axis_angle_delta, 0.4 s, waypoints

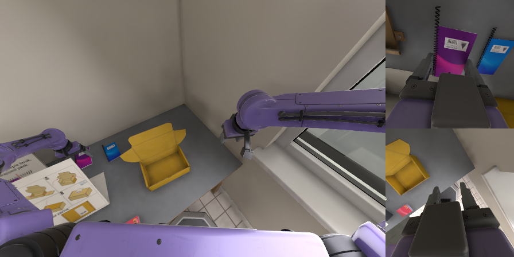R 407 -129 343, 26 4 -97, 17 -99 0, 50. L 424 656 62, 0 0 -100, 59 -81 0, 78. Base. Camera 124 4 754, 62 2 -78, 4 -100 0

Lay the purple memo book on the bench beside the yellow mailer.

right position: 0.1 -0.1 0.0
left position: 5.5 -9.7 6.1; rotation: -0.05 0.09 -1.00 1.8; gripper: 7.2
base: 0.0 0.0 0.0
